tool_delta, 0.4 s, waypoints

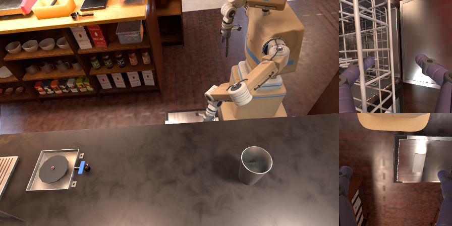R 262 849 1136, 0 100 0, 1 0 -100, 126, tips 0 -74 146, 0 74 147. L 86 1176 708, -37 82 -44, 1 47 88, 61, tips 0 38 147, 0 -40 146. Camera 1646, -8 79 60, 99 10 0

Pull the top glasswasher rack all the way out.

R500500500 L517588456486507494495t500500500i500505500
